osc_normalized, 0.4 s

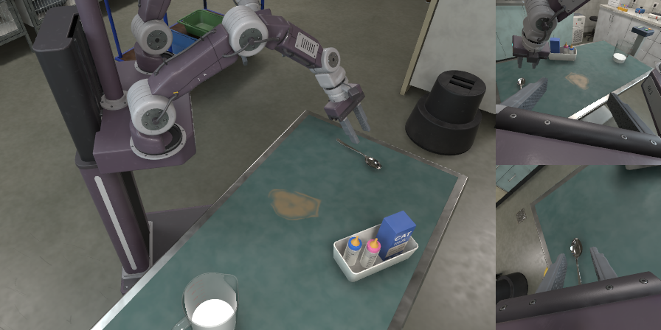R 643 -167 143, 48 -24 -84, -78 -56 -29, 44. L 391 58 296, 11 -88 -46, -99 -7 -10, 110. Camera 169 -984 929, 11 68 -72, 99 -16 0

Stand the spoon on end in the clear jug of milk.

[0.108, 0.225, -0.326, 0.161, 0.068, -0.119, 0.20, 0.000, 0.000, 0.000, 0.000, 0.000, 0.000, -1.00]
